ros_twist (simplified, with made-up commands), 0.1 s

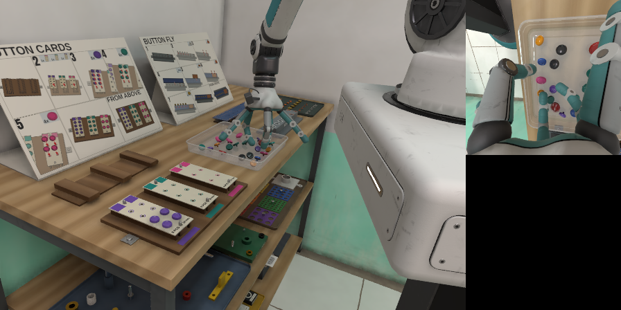R 277 -475 43, -7 26 -96, 26 -93 -27, 48, tips 0 -32 147, 113 -37 129, 19 26 146, -19 26 146, -113 -36 129. Base. Camera 264 410 393, 9 -91 -41, -99 -13 8

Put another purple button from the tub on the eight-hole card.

twist: {linear: {x: -0.002, y: 0.008, z: -0.047}, angular: {x: 0.00, y: 0.00, z: 0.00}}
gripper: {position: 0.049}
thumb: {thumb_x: 0.000, thumb_y: 0.000, thumb_z: 0.000}
index: {index_x: 0.000, index_y: 0.000, index_z: 0.000}
middle: {middle_x: 0.000, middle_y: 0.000, middle_z: 0.000}
ring: {ring_x: 0.000, ring_y: 0.000, ring_z: 0.000}
little: {little_x: 0.000, little_y: 0.000, little_z: 0.000}
cmd_vel: {linear: {x: 0.000, y: 0.000}, angular: {z: 0.00}}
